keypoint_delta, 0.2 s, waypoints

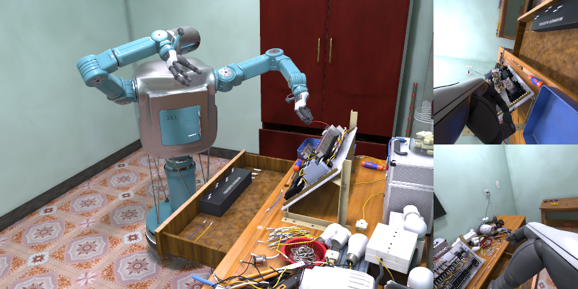R -102 300 1358, 78 59 -21, -29 5 -95, 96, tips 15 -12 123, 21 106 124, 4 106 125. L 369 564 1505, 48 78 -39, 49 13 86, 0, tips 18 -38 106, 19 -52 108, 6 -44 63. Camera 1466, -2 39 92, 100 6 0

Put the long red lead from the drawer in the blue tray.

R500500500 L520508505511493499510494499t501495497i501505497m500500500
